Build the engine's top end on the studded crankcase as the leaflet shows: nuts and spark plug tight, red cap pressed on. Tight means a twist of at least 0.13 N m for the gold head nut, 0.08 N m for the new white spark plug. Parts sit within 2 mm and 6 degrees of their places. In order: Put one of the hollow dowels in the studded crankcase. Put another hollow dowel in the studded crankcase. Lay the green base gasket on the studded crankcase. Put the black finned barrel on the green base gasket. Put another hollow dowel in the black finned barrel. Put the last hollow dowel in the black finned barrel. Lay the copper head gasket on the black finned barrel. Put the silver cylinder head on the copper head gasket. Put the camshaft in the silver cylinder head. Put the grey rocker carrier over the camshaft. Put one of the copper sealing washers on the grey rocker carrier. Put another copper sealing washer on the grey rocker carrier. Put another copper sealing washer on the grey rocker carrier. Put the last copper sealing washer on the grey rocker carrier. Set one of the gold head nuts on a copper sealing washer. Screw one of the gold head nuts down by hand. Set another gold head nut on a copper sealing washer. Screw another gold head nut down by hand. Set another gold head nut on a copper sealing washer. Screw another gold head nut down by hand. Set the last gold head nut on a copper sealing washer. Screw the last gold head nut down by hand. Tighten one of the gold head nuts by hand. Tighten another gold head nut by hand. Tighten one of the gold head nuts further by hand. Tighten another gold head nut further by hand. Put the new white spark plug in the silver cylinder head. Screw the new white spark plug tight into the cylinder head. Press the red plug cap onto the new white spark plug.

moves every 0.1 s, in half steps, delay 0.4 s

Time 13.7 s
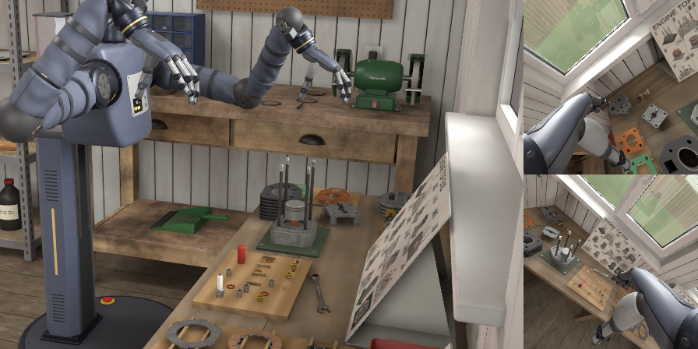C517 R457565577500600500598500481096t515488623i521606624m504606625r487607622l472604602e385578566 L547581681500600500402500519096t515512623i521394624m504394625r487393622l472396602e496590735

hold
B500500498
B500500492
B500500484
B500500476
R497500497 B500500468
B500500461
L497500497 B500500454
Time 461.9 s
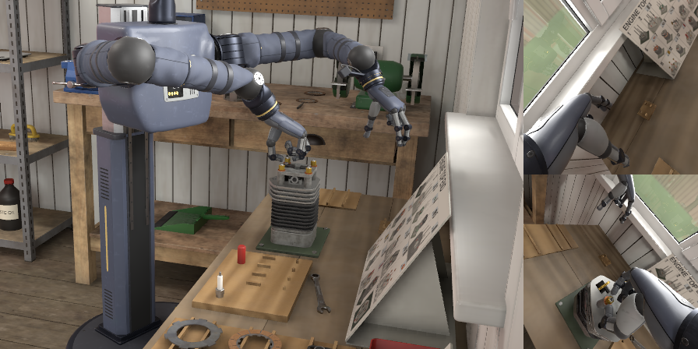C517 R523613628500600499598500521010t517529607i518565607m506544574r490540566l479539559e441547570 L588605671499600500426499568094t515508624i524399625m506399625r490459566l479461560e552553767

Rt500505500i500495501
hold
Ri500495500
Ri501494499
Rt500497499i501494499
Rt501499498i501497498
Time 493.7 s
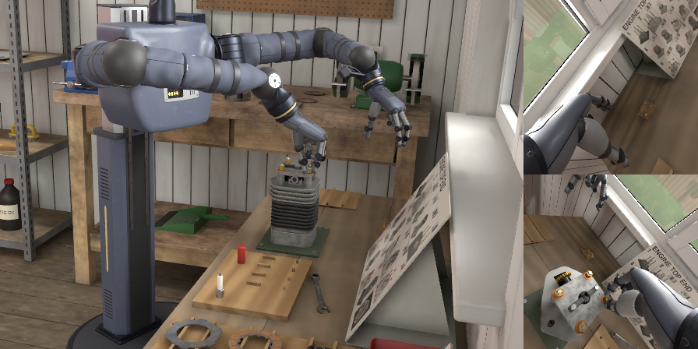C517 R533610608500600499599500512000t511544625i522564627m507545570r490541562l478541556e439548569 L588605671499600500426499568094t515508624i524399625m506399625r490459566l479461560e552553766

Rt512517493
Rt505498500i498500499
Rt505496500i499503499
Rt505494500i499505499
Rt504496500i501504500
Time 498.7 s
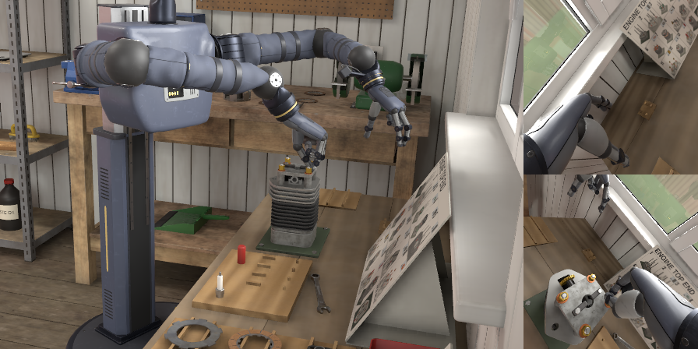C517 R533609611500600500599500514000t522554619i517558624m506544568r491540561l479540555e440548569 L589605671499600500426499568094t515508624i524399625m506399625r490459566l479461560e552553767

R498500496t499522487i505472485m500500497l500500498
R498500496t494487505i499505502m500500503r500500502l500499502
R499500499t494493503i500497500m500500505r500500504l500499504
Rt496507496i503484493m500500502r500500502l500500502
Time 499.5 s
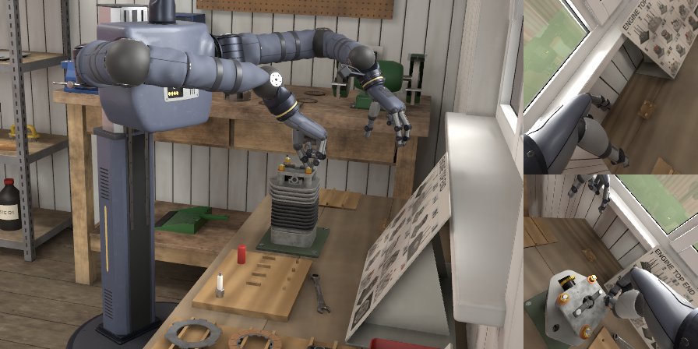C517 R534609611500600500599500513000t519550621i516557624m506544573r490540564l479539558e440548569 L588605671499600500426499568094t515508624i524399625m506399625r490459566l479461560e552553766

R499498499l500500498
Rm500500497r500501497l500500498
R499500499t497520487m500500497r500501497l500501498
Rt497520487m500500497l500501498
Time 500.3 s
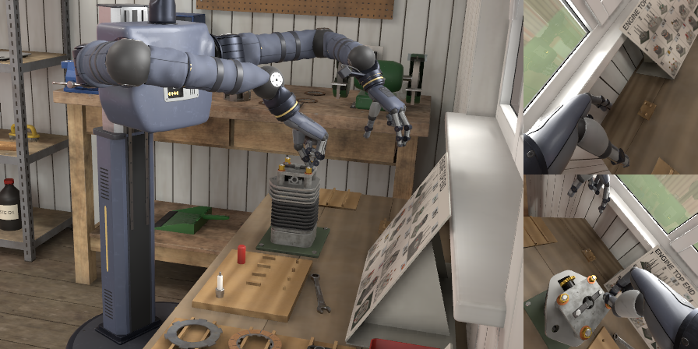C517 R534610611500600499599501513000t524554619i516556624m506544565r490541557l478541552e440548569 L589605671499600500426499568094t515508624i524399625m506399625r490459566l479461560e552553766

Rt491471505i499512501r500498510
Rt492474504i499512501
Rt496482502i499511501m500500502r500500502l500500502
Rt499494500i500504500m500500501
Ri500501500
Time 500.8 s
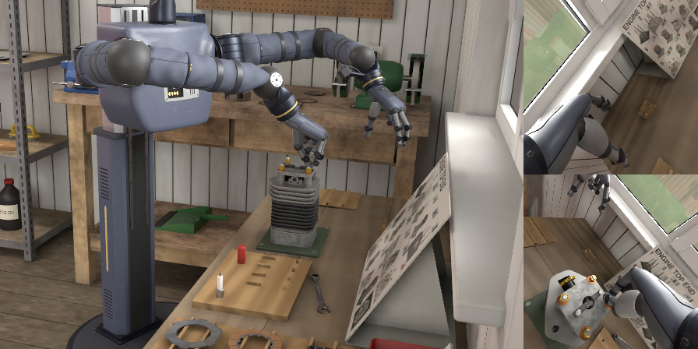C517 R534610611500600499599501513000t521548621i516558625m507543569r490540561l479540555e440548569 L588605671499600500426499568094t515508624i524399625m506399625r490459566l479461560e552553766

hold
hold
hold
hold
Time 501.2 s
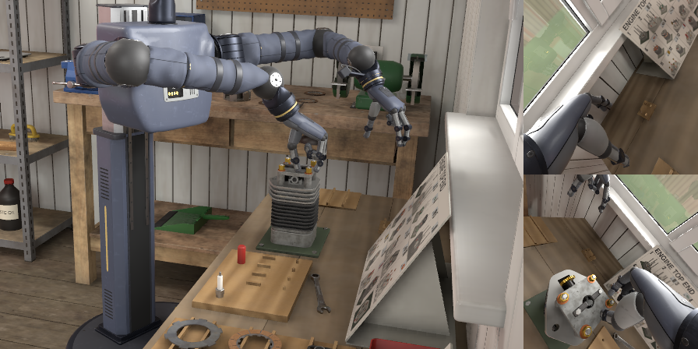C517 R534610611499600499599501513016t515525624i515569625m507543575r490540566l479539559e440548569 L588605671499600500426499568094t515508624i524399625m506399625r490459566l479461560e552553766

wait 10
R500500500500494500500
R500500500500486500500
R500500500500484500500
R501500499500486500500
R500500500500486500500
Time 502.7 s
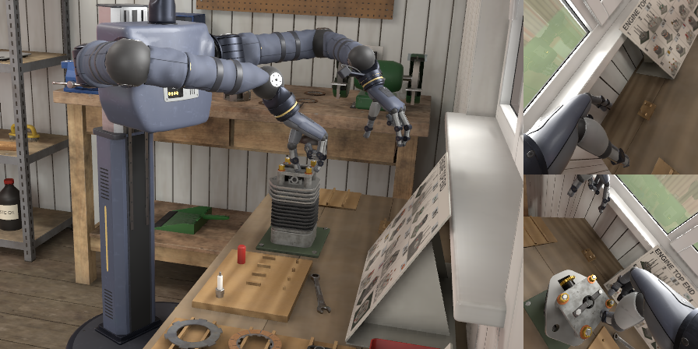C517 R534610611500600499599501515017t515525624i515569625m507543575r490540566l479539559e440548569 L588605671499600500426499568094t515508624i524399625m506399625r490459566l479461560e552553766

R500498500500484500500
R499498499500484500500
R499500499500486500500
R500500500500486500500
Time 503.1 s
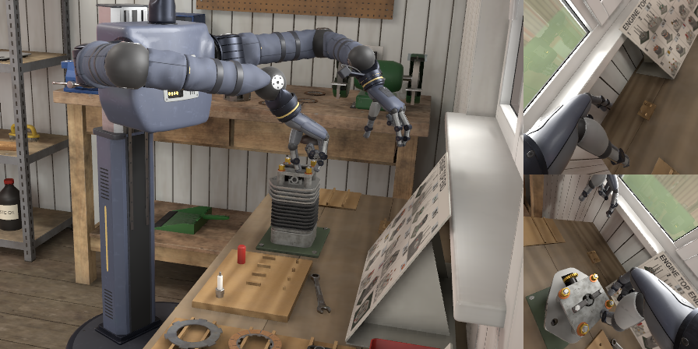C517 R534610611500600499596501526017t515525624i515569625m507543575r490540566l479539559e440550569 L588605671499600500426499568094t515508624i524399625m506399625r490459566l479461560e552553766

R501500499501484501500
R500500500501484501500
R500500500500486500500
hold
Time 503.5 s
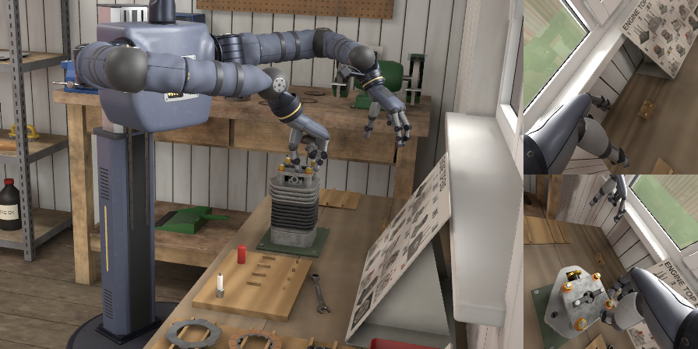C517 R534609611500600499593501538017t515525624i515569625m507543575r490540566l479539559e440552568 L588605671499600500426499568094t515508624i524399625m506399625r490459566l479461560e552553766

hold
hold
Rt500504500i500496500
hold
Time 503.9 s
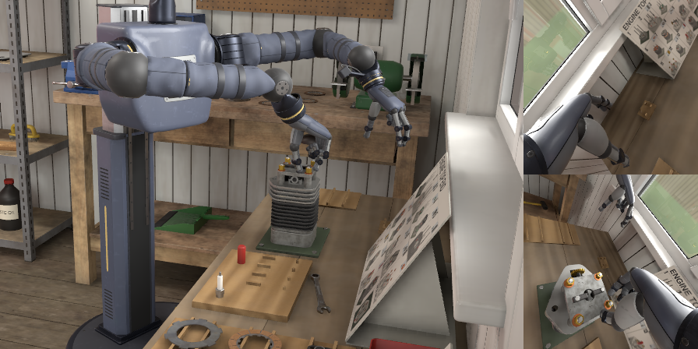C517 R534609611499600499589501546017t515525624i515569625m507543575r490540566l479539559e440554569 L588605671499600500426499568094t515508624i524399625m506399625r490459566l479461560e552553766

Rt500504500i500496500
Rt500503500i500496500
Rt500503500i500496500
Rt500503500i499500500
Rt500503501i500501500
Rt500503501
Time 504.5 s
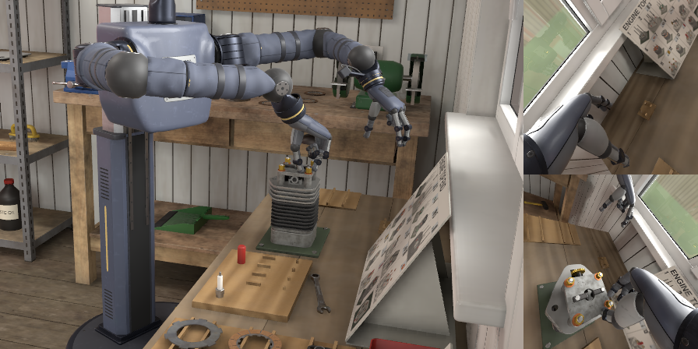C517 R534609611499600499589501546009t515530624i515564626m507543575r490540566l479539559e440554569 L588605671499600500426499568094t515508624i524399625m506399625r490459566l479461560e552553766

Rt500504500
Rt500506500
Rt500506500
Rt500506498i501493498m500500499
Rt502519492i503480493m500500497r500501498l500500498
Rt503531484i505470486r500500497
Rt503532483i505473486m500500497l501500497
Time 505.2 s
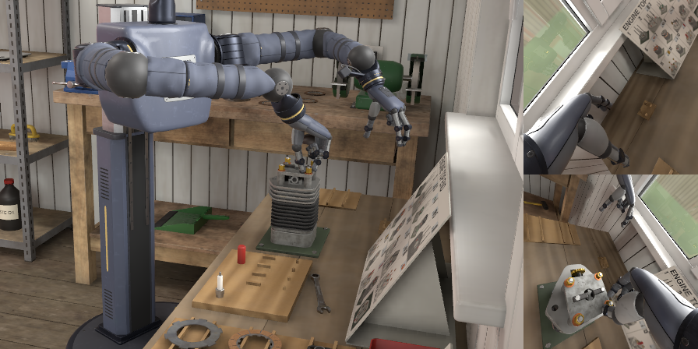C517 R534609611499600499589501546005t516535625i515565626m507543575r490540566l479539559e440554568 L588605671499600500426499568094t515508624i524399625m506399625r490459566l479461560e552553766

Ri504480489m500500497r500500497
R504498498t503528485m500500497r500500497l501501498
Rt503530484i503483491m500500497l500500498
R503498497t499496502i498510506m500500505r500500504l500500504
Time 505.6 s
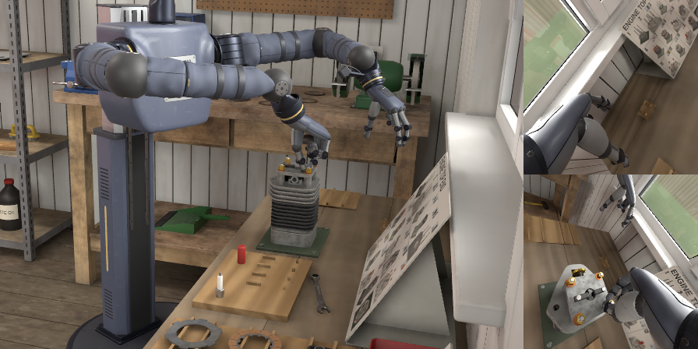C517 R533610611499600499589501546000t517542623i518548620m507544572r490540564l479539558e440554568 L588605671499600500426499568094t515508624i524399625m506399625r490459566l479461560e552553766

Rt499495502i498510506
R501498499i498507504
Ri500500501l500500501
Ri500496500
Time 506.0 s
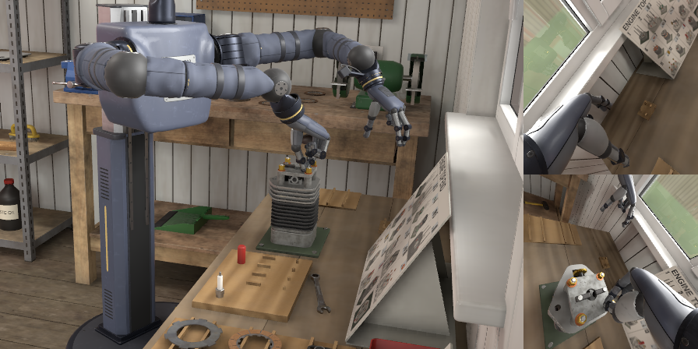C517 R533610611499600499589501546000t516542623i518548620m507544569r491540561l479540555e440554568 L588605671499600500426499568094t515508624i524399625m506399625r490459566l479461560e552553766

hold
Rt500505499i501495499
Rt502518494i503484493m500500497r500500498l500500498
Rt503530487i505473486r500500497
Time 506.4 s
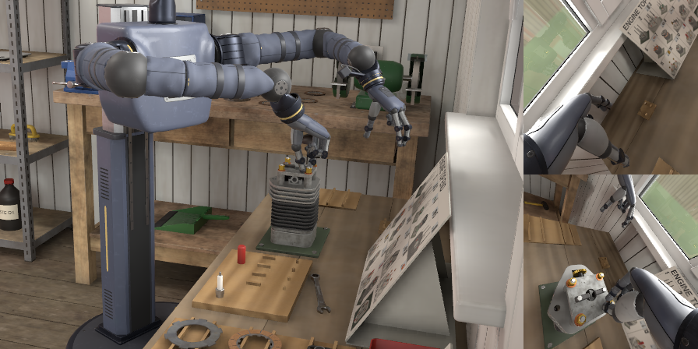C517 R533609611499600499589501546000t515538625i516555625m507544575r490540566l479539560e440554568 L589605671499600500426499568094t515508624i524399625m506399625r490459566l479461560e552553766

Rt504534481i506470480m500500497l501500497
Ri506472482m500500497r500500497
Rm500500497r500500497l501501498
Ri505476484m500500497l500500498
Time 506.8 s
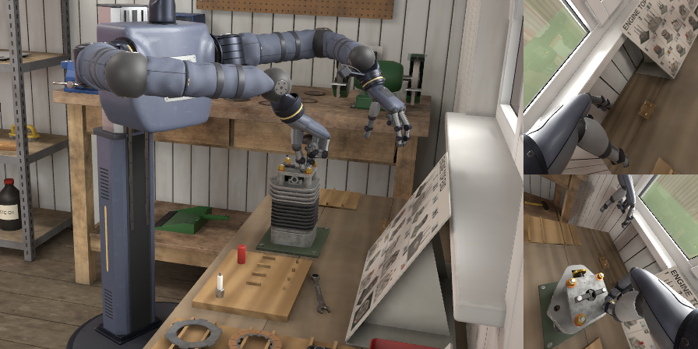C517 R533609611499600499589501546000t516542624i517548624m507544573r490540565l479539559e440554568 L588605671499600500426499568094t515508624i524399625m506399625r490459566l479461560e552553766

R504498496t507531483m500500497r499500497l500500498
R501502499500500500500t508531483m500500497l500500498
Rm500500497r500501497l500501498
Rm500500497r500501498l500501498
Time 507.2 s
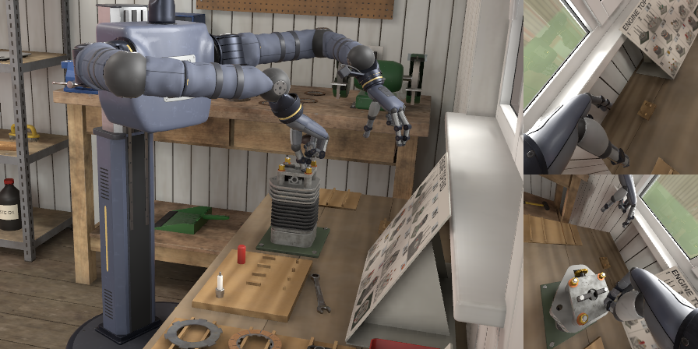C517 R532610612499600499589501546000t512544623i518545622m507544569r491540561l479540556e440554568 L588604671499600500426500568094t515508624i524399625m506399625r490459566l479461560e552553766

Rm500500497r500501498l500501498
Ri505477485m500501498r500501499
Rt510529484
Rt509524488i504482489m500501500
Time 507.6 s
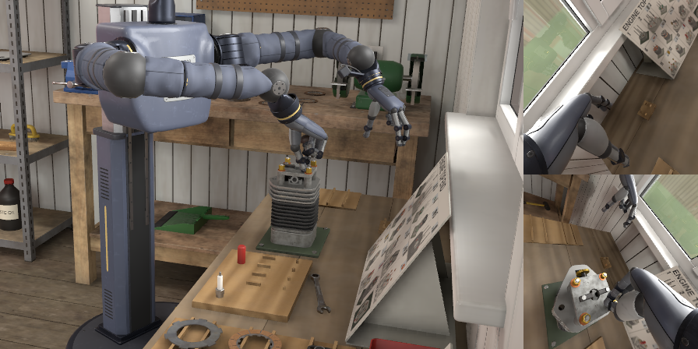C517 R532610612498600500589502546000t509545622i518544622m507544566r490540558l479540553e439554568 L588605671499600500426500568094t515508624i524399625m506399625r490459566l479461560e552553766

Rt507506497i500500498m500499505r500499504l500499501
Rt506486502i497519503m500499509l501498506
Rt506480502i497524503m499501508r500499508l500499505
Rt505483502m500500503l500499503
R500500500t502488501m500500502l500500502
Rt501494500i499507501
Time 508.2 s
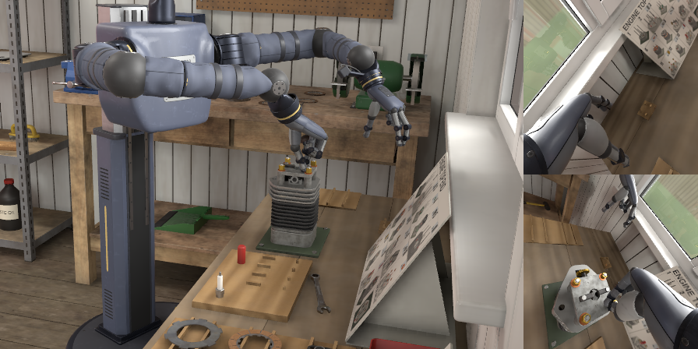C517 R532610612499600500589501546000t509543622i518546622m507544566r490541559l478540552e439554568 L588605671499600500426499568094t515508624i524399625m506399625r490459566l479461560e552553766

Rt500499500i499505501m500500502r500500501
Rt500501500l500500502
Rm500500501
hold
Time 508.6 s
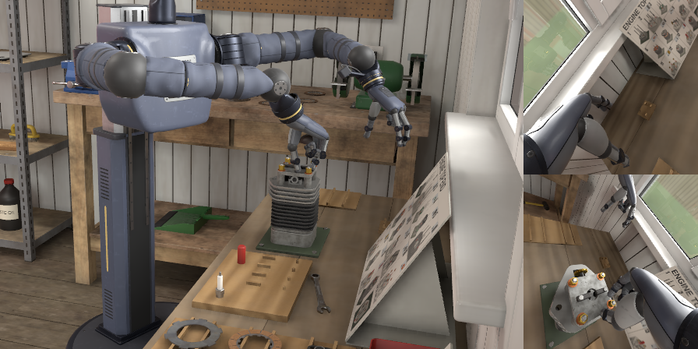C517 R532610611499600499589501546016t515525624i515567625m507544572r490540565l479539557e440554568 L588605671499600500426499568094t515508624i524399625m506399625r490459566l479461560e552553766

Ri500503501
hold
hold
hold
Ri499502500
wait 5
Ri500501500
hold
hold
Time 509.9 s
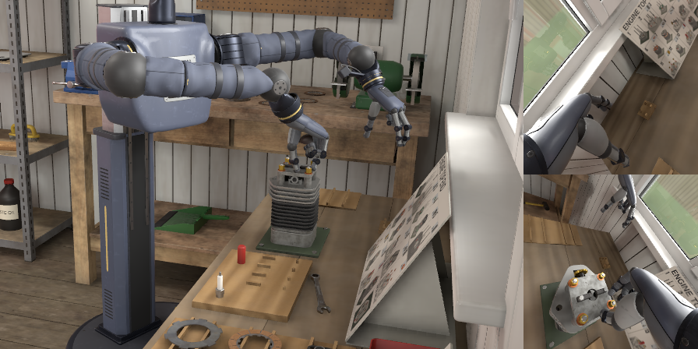C517 R532609611499600500589501546017t515525624i515569625m507544574r490540566l478539559e439554568 L588605671499600500426499568094t515508624i524399625m506399625r490459566l479461560e552553766

R500502500500494500500
R500502500500488500500
R500502500501484501500
R500502500501484501500i500500501
R500502500499484501500
R500502500499484501500
R499504501500484500500
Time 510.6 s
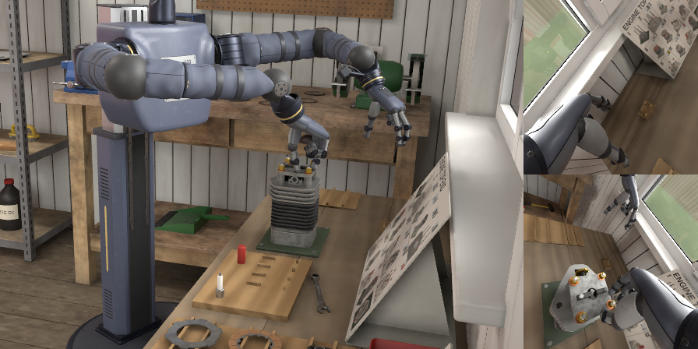C517 R533609611499600500585501553017t515525624i515570625m507544574r490540566l478539559e440555568 L588605671499600500426499568094t515508624i524399625m506399625r490459566l479461560e552553766

R499504501500486500500
R499504501501486501500
R500504500500484503500
R499504501499484501500i501499499
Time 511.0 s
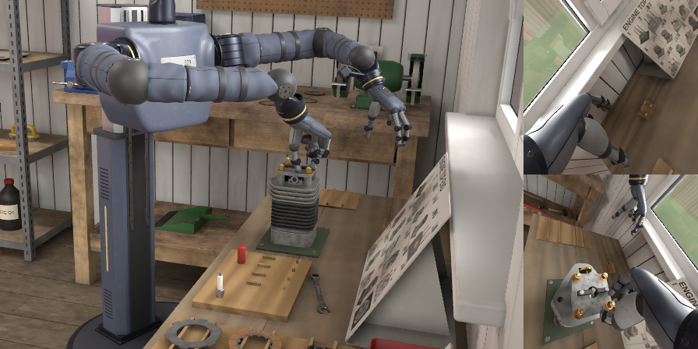C517 R533609611499600500578501563017t515525624i515569626m507544574r490540566l478539559e441558569 L588605671499600500426499568094t515508624i524399625m506399625r490459566l479461560e552553766

R500504503500484500500
hold
hold
hold
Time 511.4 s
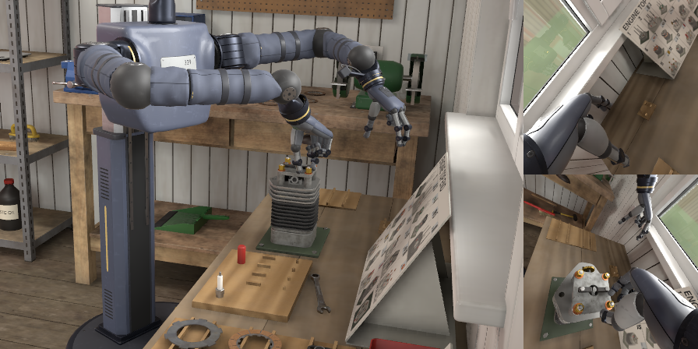C517 R533609611499600499571501571017t515525624i515569626m507544574r490540566l478539559e443560569 L588605671499600500426499568094t515508624i524399625m506399625r490459566l479461560e552553766

Rt500505500i500496500
hold
hold
R497500500t500504500i501495500
Ri501494500
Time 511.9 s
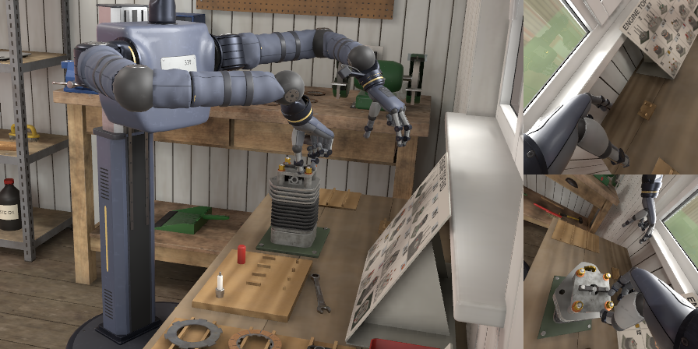C517 R533609611499600500568500573016t515526624i515569625m507544574r490540566l478539559e443560570 L588605671499600500426499568094t515508624i524399625m506399625r490459566l479461560e552553766

Rt500503500
R499500501t500504500i501495500
Ri500495500
Rt499504500i500495500
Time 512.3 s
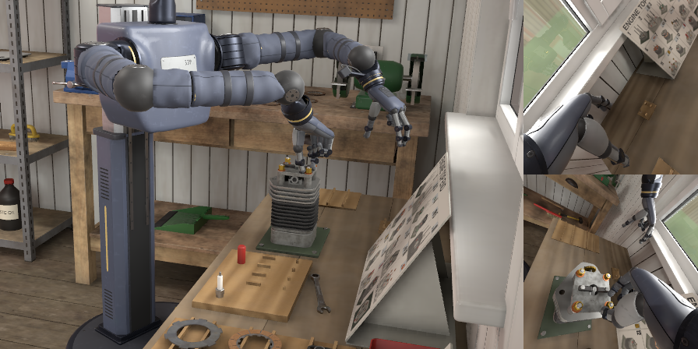C517 R533609611499600500568501573008t515531624i515565626m507544574r490540566l478539559e443560570 L589605671499600500426499568094t515508624i524399625m506399625r490459566l479461560e552553766

Rt500499500i501494500
Ri501494500
Rt500499500i501494500
Rt500504499i501495499
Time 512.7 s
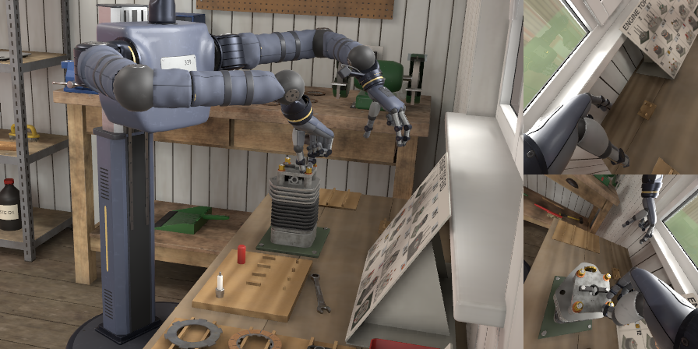C517 R533609611499600500568501574003t516534625i516559626m507544574r490540566l478539559e444560570 L588605671499600500426499568094t515508624i524399625m506399625r490459566l479461560e552553766

Rt501516495i502486494m500500498r500500498l501500499
Rt503528489i505475487m500500497r500500497l501500497
Rt502523491i504481490m500500497
Rt501521491i504481490m500500497r500500497l501500497
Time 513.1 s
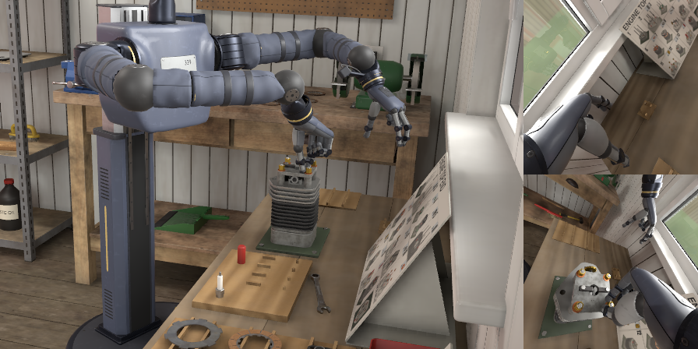C517 R533609611499600500568501574000t515534624i517553626m507544574r490540566l478539559e444560570 L588605671499600500426499568094t515508624i524399625m506399625r490459566l479461560e552553766

Rt501523490i504480489m500500497r500500497l501500498
Rt498501501i499503502m500500504r499500503l500500503
Rt499502501
R501500499t499502501
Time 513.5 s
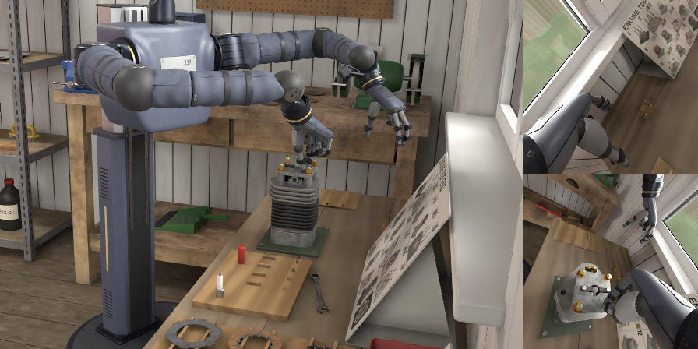C517 R533609611499600500568501574000t516540623i517548624m507544570r491540562l479539556e444560570 L588605671499600500426499568094t515508624i524399625m506399625r490459566l479461560e552553766

Rt499506498i501494498m500500501
Rt501520491i504480490m500500497r500501498l500500498
Rt500515495i502487495r500500497
R501500499t502529487i505474486m500500497l501500497
Rt504536481i507467480m500500497r500500497l501501497
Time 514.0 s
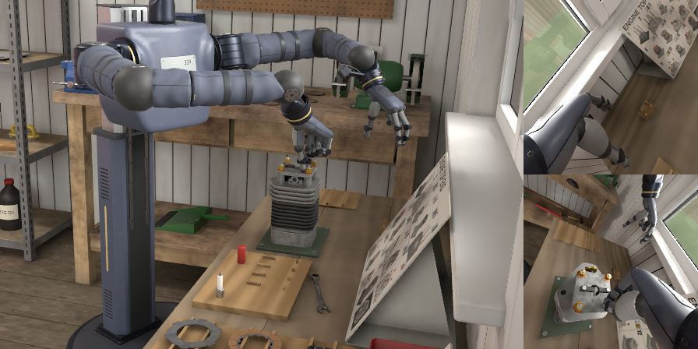C517 R533609611499600500568501574000t516541624i517549625m507544574r490540566l479539559e443560570 L588605671499600500426499568094t515508624i524399625m506399625r490459566l479461560e552553766

R501500499t499501500i500503501m500500497
Rm500500499r500501500l500501500
Rm500500502r500500502l500499502
Rt504534482i507467480m500500501r500501501l500500501
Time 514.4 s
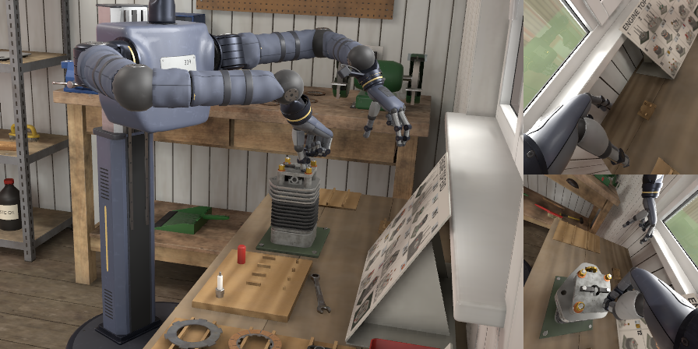C517 R533609611499600500568501574000t516542624i517548625m507544571r490540563l479539556e443560570 L588605671499600500426499568094t515508624i524399625m506399625r490459566l479461560e552553766

R500500500t502529486i505470484m500500498r500501498l500500498
Rt500512496i502490496
Rt499501500i499503501m500500499r500500499l501500500
Rt500501500m500500503r500499502l501499502
Rt502520492i502482492
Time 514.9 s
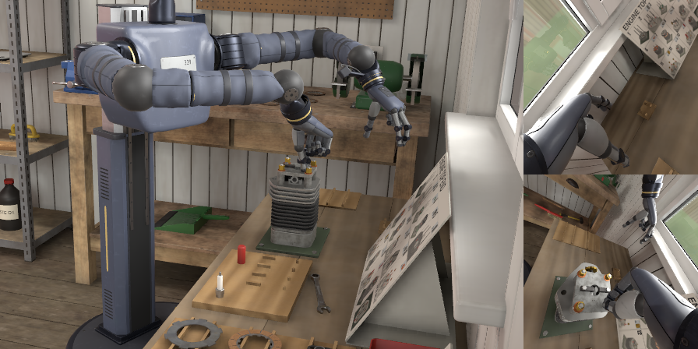C517 R532609611499600500568501574000t516542625i517548625m507544570r490541562l479540556e443560570 L588605671499600500426499568094t515508624i524399625m506399625r490459566l479461560e552553766

R500500500t502525489i504476489m499500500r500501500l500501500
Rt503526488i505476488m500500497r500501498l500501498
Rt503526488i505475488r500500497
Rt503527487i505474487m500500497r500500497l500501498
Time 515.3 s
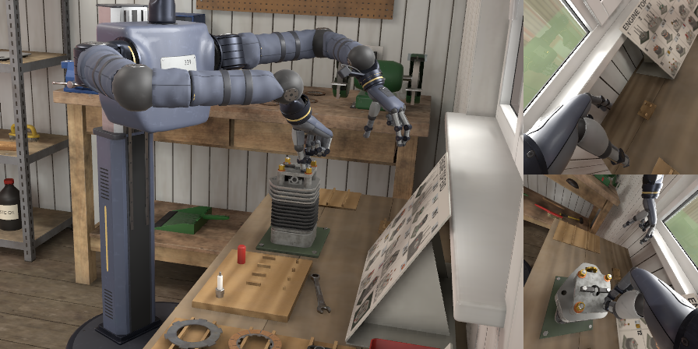C517 R533609611499600500568501574000t515541625i517551626m507544571r490540563l479539556e443560570 L588605671499600500426499568094t515508624i524399625m506399625r490459566l479461560e552553766

Rt504530485i506472485m500500498l500501498
Rt503527487i505474487
Rt502516493i503485493m500500501r500500501l501499501
Rt501497498i499507500m500500505r500500503l501499504
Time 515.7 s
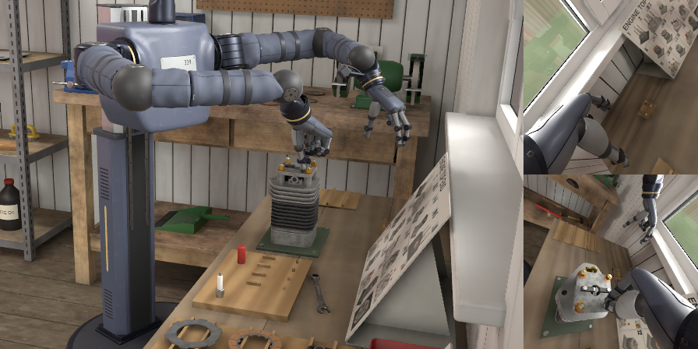C517 R532609611499600500568501574000t515542625i517550625m506544567r490541559l478541554e443560570 L588605671499600500426499568094t515508624i524399625m506399625r490459566l479461560e552553766

Rt500484500i499513500m500500506r500499504l500500504
Rt500484500i498518500m500500506l500500503
Rt500486501m500500502r500500502
Rt500494500m500500502r500500502l500500502
Rt500498500i499507501r500500502l500500501
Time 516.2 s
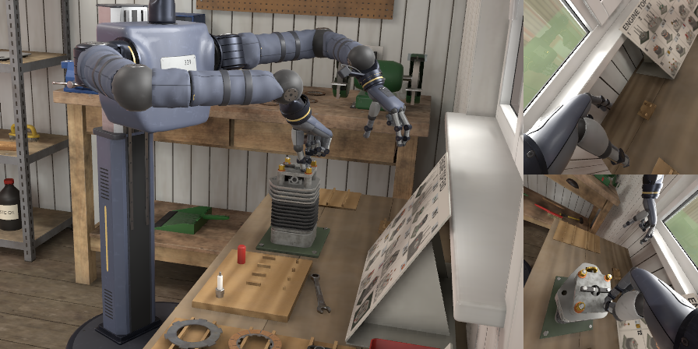C517 R533609611499600500568501574000t516538624i516555625m506544571r490541562l479540556e443560570 L588605671499600500426499568094t515508624i524399625m506399625r490459566l479461560e552553766

Ri499507501r500500502
Ri499508501l500499501
Ri499509501r500500501
R500502503i499509502
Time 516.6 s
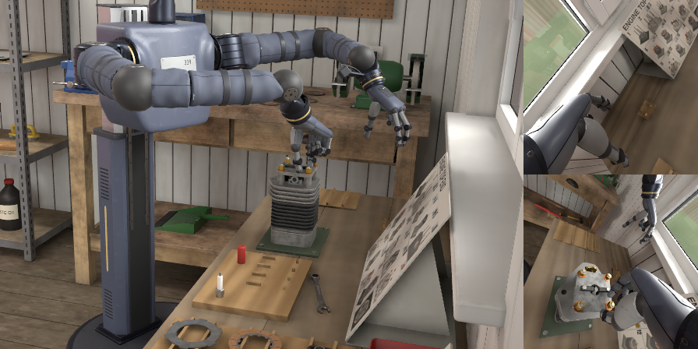C517 R532609611499600500568501573015t515525624i515564624m506544574r490541565l478540559e443560570 L588605671499600500426499568094t515508624i524399625m506399625r490459566l479461560e552553766

Ri499510502
hold
Ri499510501
Ri499511501
hold
Ri499511502
Ri499512502
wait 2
Ri499512501
Ri498513501
hold
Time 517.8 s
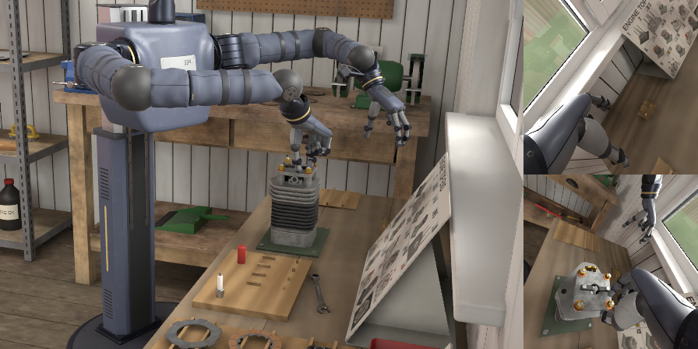C517 R532609610499600500568501573016t515524624i515567625m506544574r490541566l478539559e443560569 L588605671499600500426499568094t515508624i524399625m506399625r490459566l479461560e552553766

hold
R502504507500512500500
R502504507500526500500i499513501
R499504507500530500500
R499500501500530500500i501496500
R497500500500530500500i501491499
R499500501500530500500i501490499
R499500501500530500500i500493499e493472499
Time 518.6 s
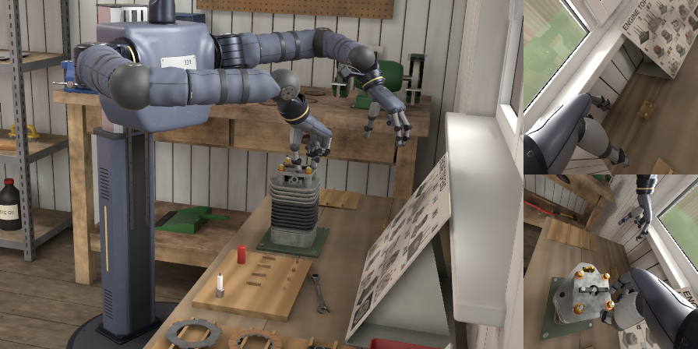C517 R533609612499600500577501564022t515524624i514579626m506544574r490541566l478539559e441558569 L588605671499600500426499568094t515508624i524399625m506399625r490459566l479461560e552553767

R499498501500530500500
R499498501500530500500
R499500501500530500500
R499500501499530501500
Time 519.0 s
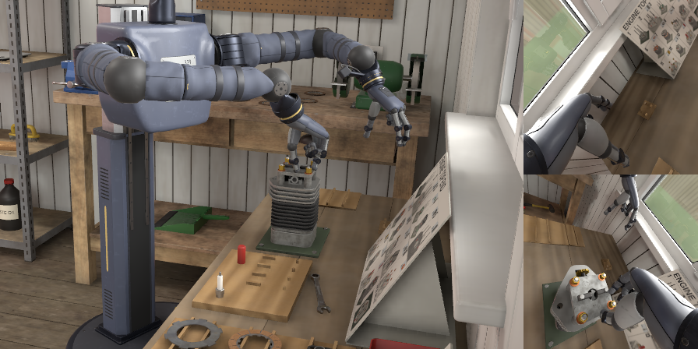C517 R532609612499600500589501545018t515524624i515571626m506544574r490541566l478539559e439554568 L588605671499600500426499568094t515508624i524399625m506399625r490459566l479461560e552553766

R499498501497528500500
R500500500499516499500
hold
hold
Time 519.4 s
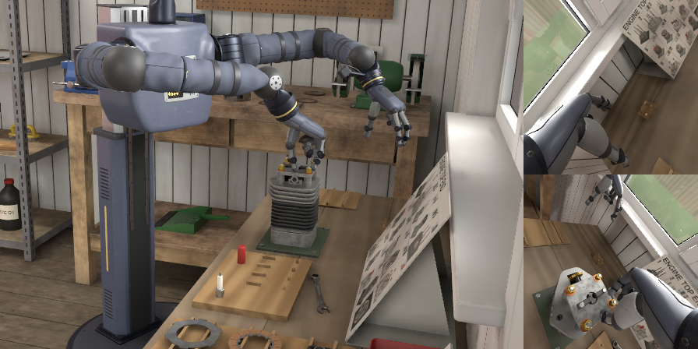C517 R532609612499600500597501523017t515524624i515569625m506544574r490541566l478539559e439550568 L588605671499600500426499568094t515508624i524399625m506399625r490459566l479461560e552553766

hold
Rt500503500i500496500
Rt500504500i500495500
Rt500504500i500495500
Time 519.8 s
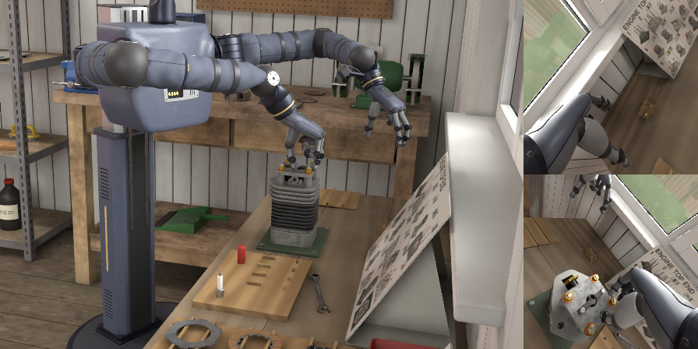C517 R532609612499600500599501513017t515524624i515569625m506544574r490541566l478539559e439549569 L588605671499600500426499568094t515508624i524399625m506399625r490459566l479461560e552553766

Rt500505500i501495500
Rt500504500i501495500
Rt500504500i501495500
Rt500504500i500495500
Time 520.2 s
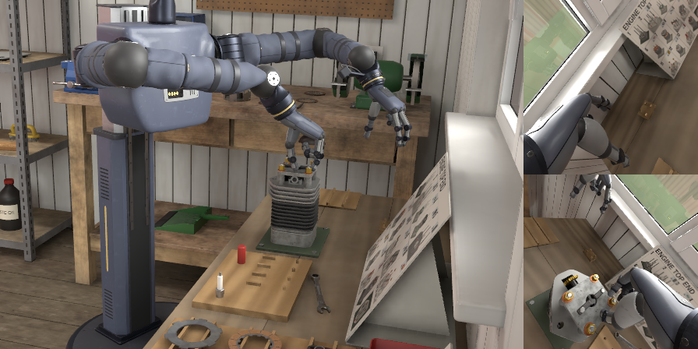C517 R532609612499600500599501513013t515527624i515565625m506544574r490541566l478539559e439549569 L588605671499600500426499568094t515508624i524399625m506399625r490459566l479461560e552553766

Rt500504500i500495500
Rt499505500i500495500
Rt500505500i501494500
Rt500505500i500499500
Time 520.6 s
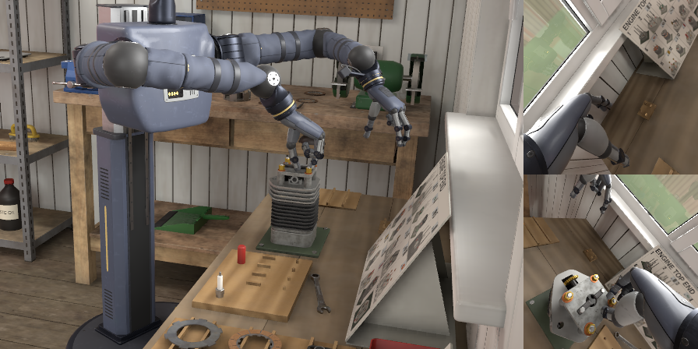C517 R532609612499600500599501513005t515532624i516559626m506544574r490541566l478539559e439549569 L588605671499600500426499568094t515508624i524399625m506399625r490459566l479461560e552553766

Rt500505500i500500499
Rt500505500i500501499
Rt500505498i501493498l501500500
Rt502515494i503483494m500500498r500500498l501500498
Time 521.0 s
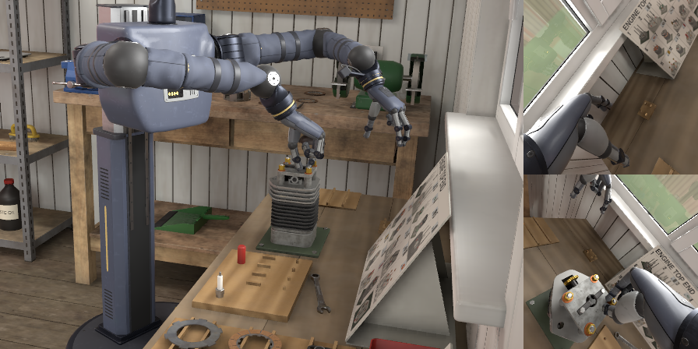C517 R532609612499600500599501513000t515537625i516555626m506544574r490541566l478539559e439549569 L588605671499600500426499568094t515508624i524399625m506399625r490459566l479461560e552553766

Rt503525488i505473487m500500497r500500497
Rt505535481i508465479m500500497l501500497
Rm500500497r500500497
Rt505531483i506468481m500500497r500500497l500500498
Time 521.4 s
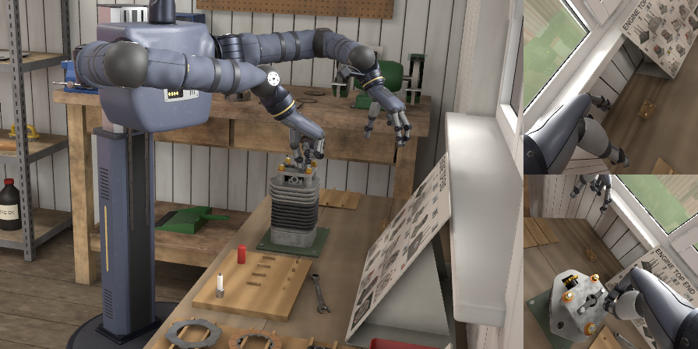C517 R532609612499600500599501513000t515540624i517550625m506544574r490541565l479539559e439549569 L588605671499600500426499568094t515508624i524399625m506399625r490459566l479461560e552553766

Rt506527487i506473485m500500497l500500498
Rt507529485i506471483m500500497r500500497l500500498
Rt508531483i507468480m500500497l500501498
Rt507533482i507466479m500500497r500501497l500501498
Rm500500497l500501498
